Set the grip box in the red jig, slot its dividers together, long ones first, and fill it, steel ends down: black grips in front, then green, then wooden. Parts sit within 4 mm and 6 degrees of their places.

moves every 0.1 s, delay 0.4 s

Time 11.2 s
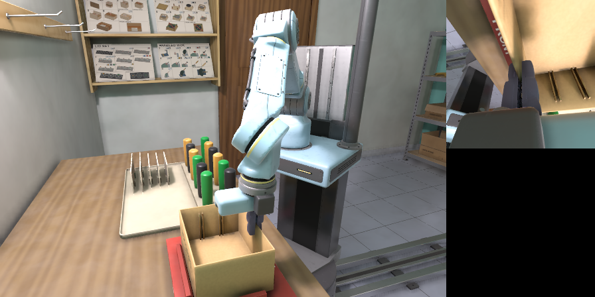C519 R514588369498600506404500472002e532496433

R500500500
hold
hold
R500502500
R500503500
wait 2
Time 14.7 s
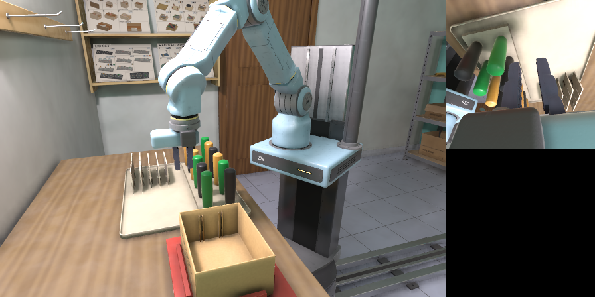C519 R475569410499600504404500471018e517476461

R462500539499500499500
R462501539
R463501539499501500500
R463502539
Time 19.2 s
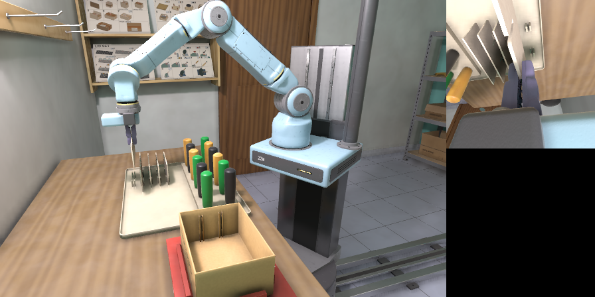C519 R430570456500600500404500472002e493481489

R530496455
R529497455
R529497455
R529497454
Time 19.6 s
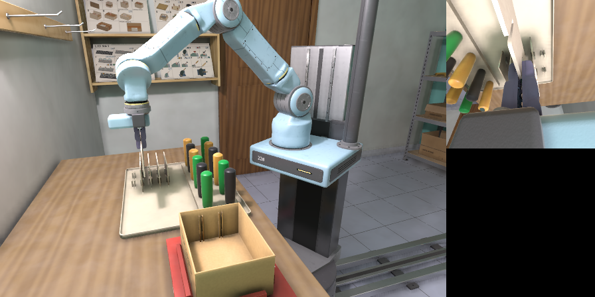C519 R445567434500600500404500472002e502478477

R529496455
R529496455
R529496455
R529497455
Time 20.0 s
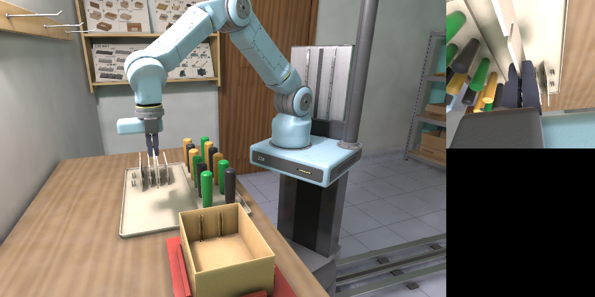C519 R458565414500600500404500472002e508479466

R529498456
R529500455
R529501455
R529505456
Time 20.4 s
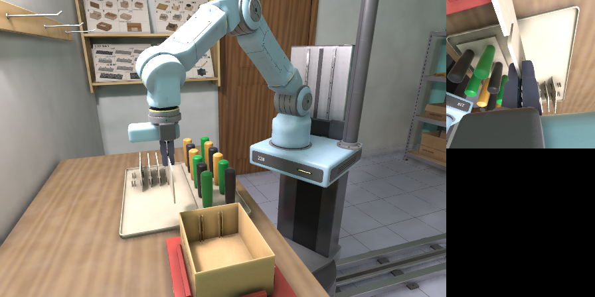C519 R471563395500600500404500472002e514483455

R528510458
R522514467
R511516483
R503513494
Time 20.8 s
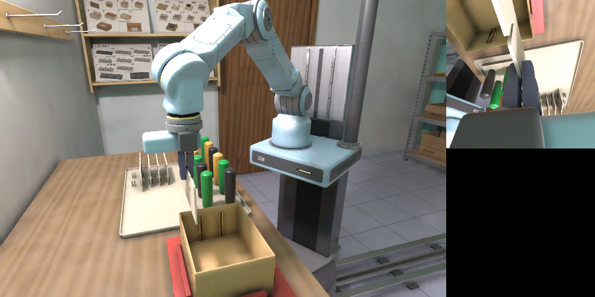C519 R483563377500600500404500472002e518489446

hold
hold
hold
hold
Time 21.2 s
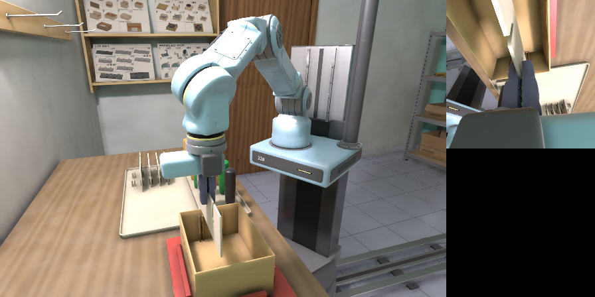C519 R492569364500600500404500472002e523499436

R501503500
R501507501499500500500
R501510500
R500510500
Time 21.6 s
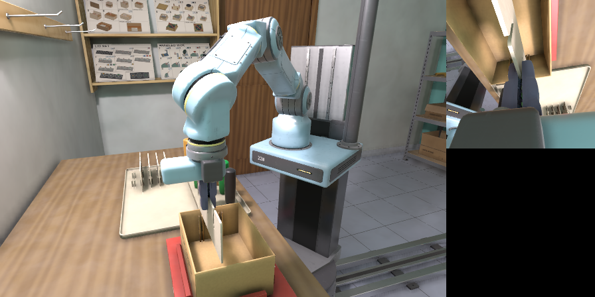C519 R492570363500600500404500472002e523499435

R500510500
R500508500
R500504500
R500502500
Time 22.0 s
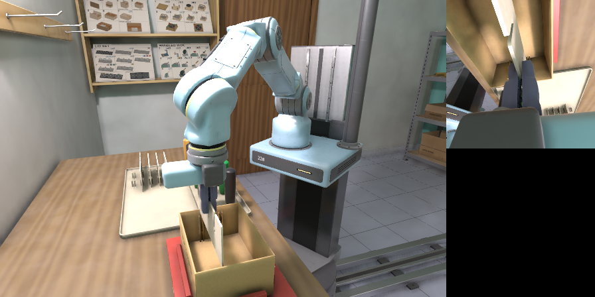C519 R493573363500600499404500472002e522500435

hold
hold
R500507500
R500514500
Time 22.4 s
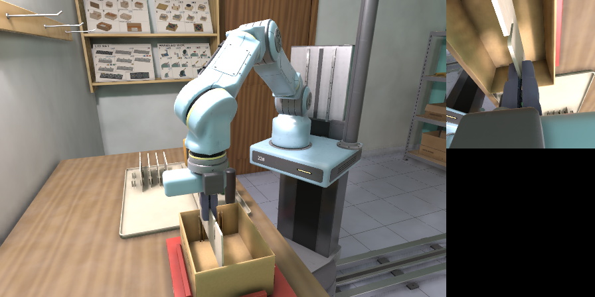C519 R493576363500600499404500472002e522501435

R500521500
R500524500
R500523500
R500520500
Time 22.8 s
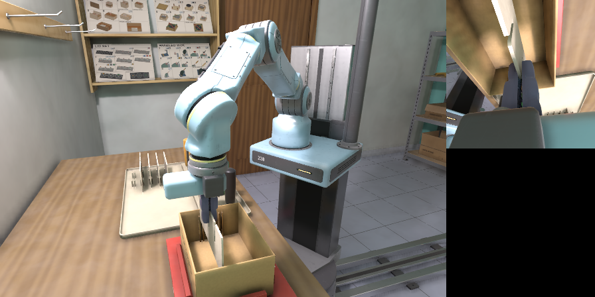C519 R493579363500600499404500472002e522502434

R500515500
R500510501
R500505501
hold
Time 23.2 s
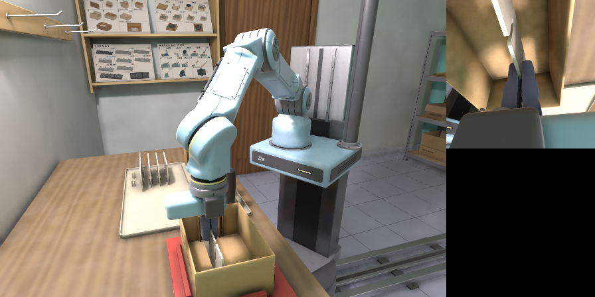C519 R492588363500600499404500472002e521506433

hold
R500500500
hold
hold
hold
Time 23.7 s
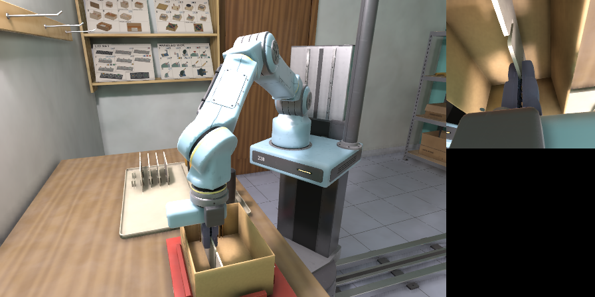C519 R492591363500600499404500472002e520508432

R500500500500500500512
hold
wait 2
R500497500
R502491500
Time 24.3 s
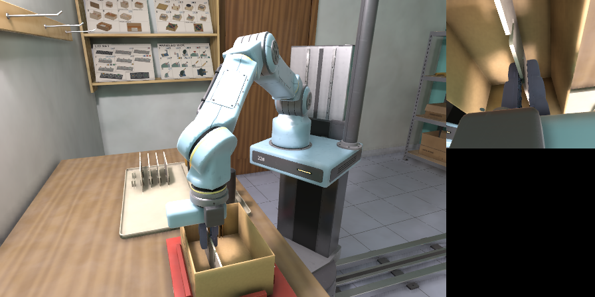C519 R492591363500600499404500472018e520508432

R503481501
R502469501
R497463505
R489468517
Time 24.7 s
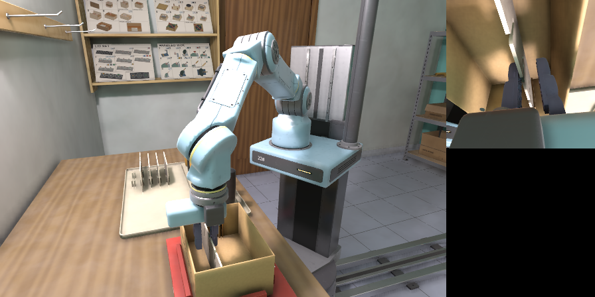C519 R492590363500600499404500472018e520507432

R481477530
R477485537
R476491540
R474494543
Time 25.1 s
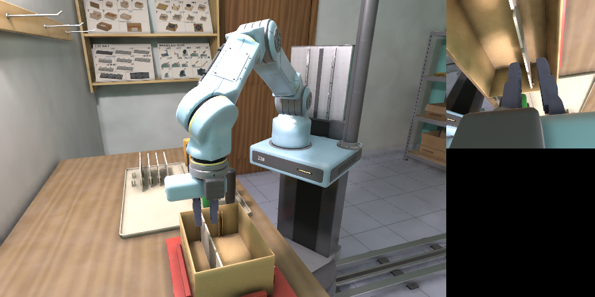C519 R491576367500600499404500472018e521498437

R473495545
R472496545
R472497545
R472498546
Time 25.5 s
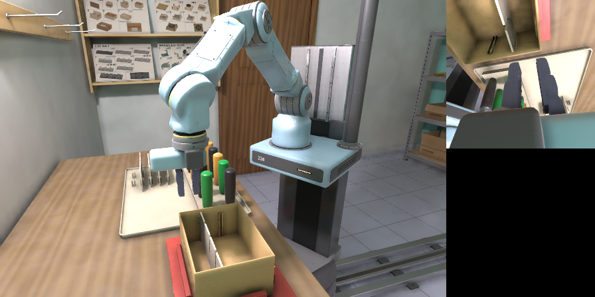C519 R480571384500600499404500472018e516487449

R472498547
R472498547
R472499547
R472498546
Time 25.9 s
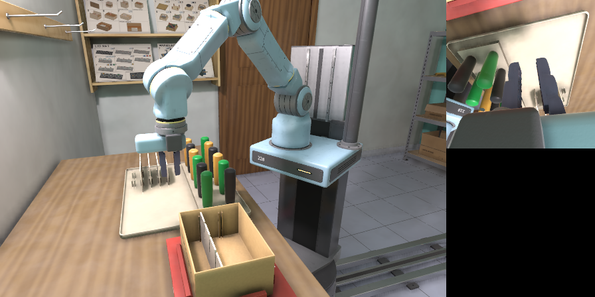C519 R470570402500600499404500472018e512482459

R472498547
R473499546
R472500546
R472502546
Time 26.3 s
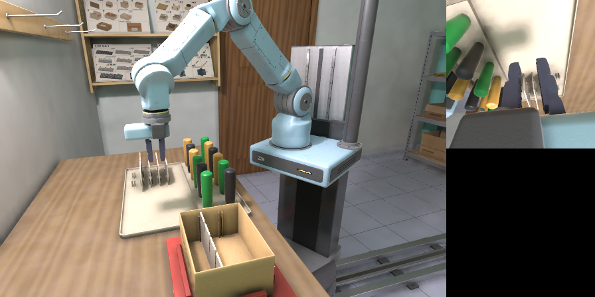C519 R457569422500600499404499472018e506478471

R472505547501500500500
R474509544
R478512537
R486514524
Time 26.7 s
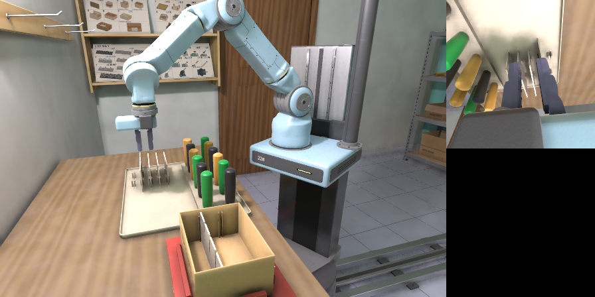C519 R443569445500600499404500472018e499477485

R494513511
R498507503
hold
hold
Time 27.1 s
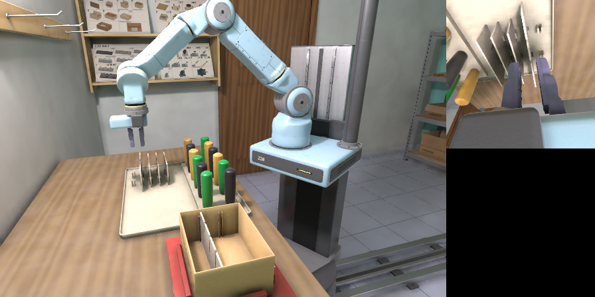C519 R433574460500600500404500472018e493480492

R499504506
R497510514
R495519521
R493526523
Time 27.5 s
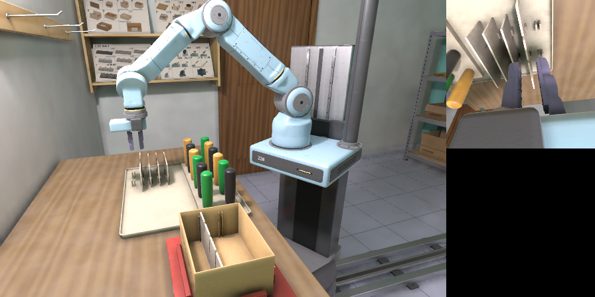C519 R433576461500600500404500472018e493481492

R495532516
R498533506
R498526500
R496517499
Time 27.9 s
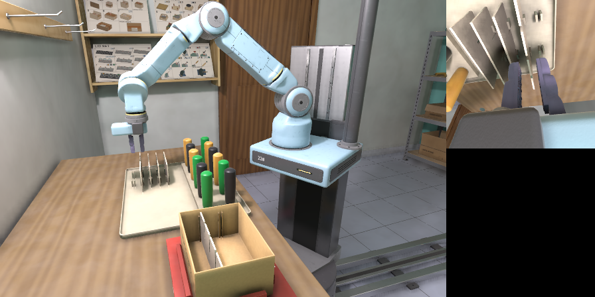C519 R431582468500600500404500472018e490482494

hold
R500502500
hold
hold
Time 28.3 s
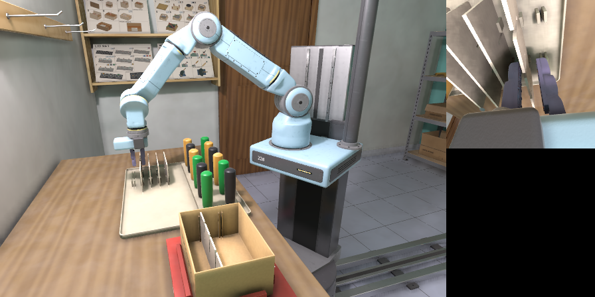C519 R429595471500600500404500472018e484490495

R500500499500500500482
hold
hold
hold
